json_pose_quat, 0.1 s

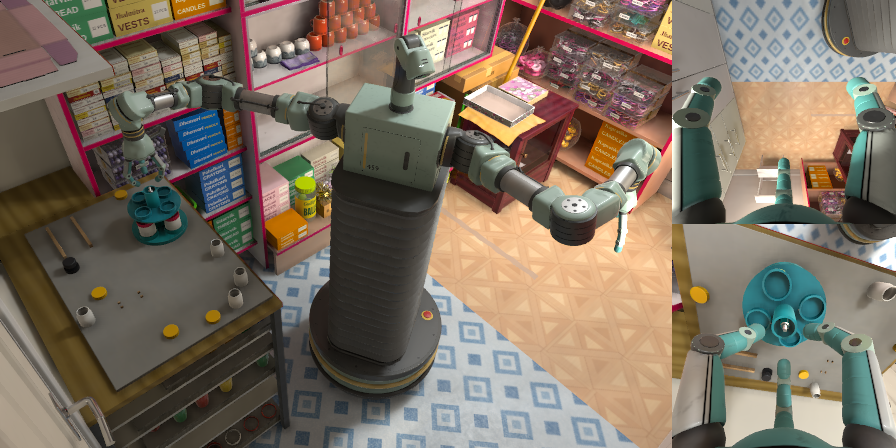R 312 -689 221, 1 0 -100, 72 70 1, 50, tips 0 -33 146, 29 16 146, -29 16 146. L 49 607 245, 0 0 -100, 0 -100 0, 142, tips 0 82 147, 71 -41 147, -71 -41 147. Base. Camera 1296 254 1270, -67 -23 -70, -35 94 3
{"right": {"position": [0.312, -0.689, 0.221], "rotation": [0.003, 0.389, 0.921, 0.003], "gripper": 0.050, "thumb": [0.000, -0.033, 0.146], "index": [0.029, 0.016, 0.146], "middle": [-0.029, 0.016, 0.146]}, "left": {"position": [0.049, 0.607, 0.245], "rotation": [0.000, 1.000, 0.000, -0.001], "gripper": 0.142, "thumb": [0.000, 0.082, 0.147], "index": [0.071, -0.041, 0.147], "middle": [-0.071, -0.041, 0.147]}, "base": [0.000, 0.000, 0.000]}

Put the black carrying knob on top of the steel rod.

{"right": {"position": [0.312, -0.689, 0.222], "rotation": [0.002, 0.389, 0.921, 0.003], "index": [0.029, 0.017, 0.146], "middle": [-0.028, 0.017, 0.146]}, "left": {"position": [0.049, 0.606, 0.245]}}
